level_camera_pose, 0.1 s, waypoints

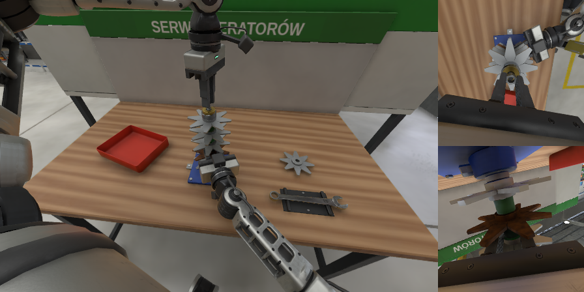R -28 375 397, -28 0 96, -96 0 -28, 26. L -28 205 397, 0 100 0, -39 0 -92, 18. Base. Head 27 43. Camera 492, 0 68 73, 100 0 0
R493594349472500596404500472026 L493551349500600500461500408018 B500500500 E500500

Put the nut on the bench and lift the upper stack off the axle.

R493594349471501596404501471017 L493549349500600500461500408013 E498498
